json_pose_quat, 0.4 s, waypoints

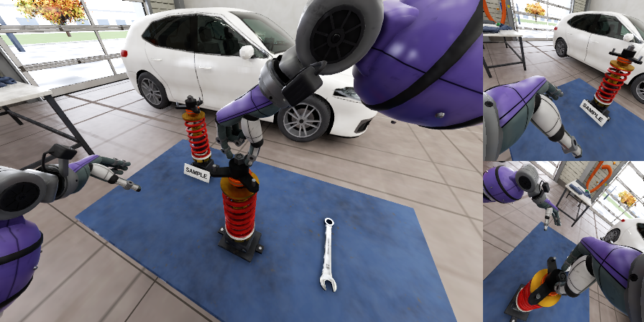R 428 65 1069, 0 -1 -100, 33 94 -1, 16, tips 14 26 125, 15 69 125, 6 44 74, -10 40 66. L 437 373 951, 50 -40 -77, -62 -78 1, 96, tips 15 12 123, 21 -105 124, 4 -106 126, -12 -107 122. Base. Camera 186 15 1267, 75 14 -65, 18 -98 0
{"right": {"position": [0.428, 0.065, 1.069], "rotation": [0.003, 0.168, 0.986, -0.004], "gripper": 0.016, "thumb": [0.014, 0.026, 0.125], "index": [0.015, 0.069, 0.125], "middle": [0.006, 0.044, 0.074], "ring": [-0.010, 0.040, 0.066]}, "left": {"position": [0.437, 0.373, 0.951], "rotation": [0.115, 0.888, -0.308, 0.321], "gripper": 0.096, "thumb": [0.015, 0.012, 0.123], "index": [0.021, -0.105, 0.124], "middle": [0.004, -0.106, 0.126], "ring": [-0.012, -0.107, 0.122]}, "base": [0.000, 0.000, 0.000]}

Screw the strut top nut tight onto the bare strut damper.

{"right": {"position": [0.429, 0.065, 1.069], "rotation": [0.001, -0.274, 0.962, -0.002], "gripper": 0.007, "thumb": [0.014, 0.032, 0.125], "index": [0.015, 0.064, 0.125], "middle": [0.007, 0.044, 0.075], "ring": [-0.010, 0.041, 0.065]}, "left": {"position": [0.437, 0.372, 0.951], "thumb": [0.015, 0.013, 0.123], "index": [0.022, -0.106, 0.124], "middle": [0.004, -0.107, 0.126]}}
